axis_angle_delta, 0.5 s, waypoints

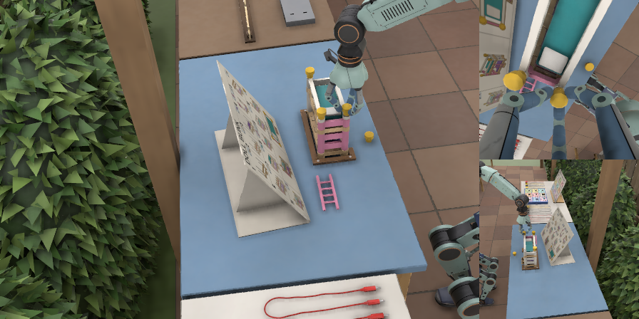R 436 -186 184, 1 0 -100, -100 9 -1, 21, tips 0 -19 147, 16 9 146, -16 9 146. Base. Camera 720 926 1164, 1 -70 -71, -99 8 -10

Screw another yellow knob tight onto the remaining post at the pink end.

position: 0.0 0.0 -0.1; rotation: 0.00 -0.01 -1.00 8.8; gripper: 0.6; thumb: 0.0 0.9 -0.3; index: -1.1 -0.5 -0.5; middle: 0.9 -0.7 -0.4
base: 0.0 0.0 0.0
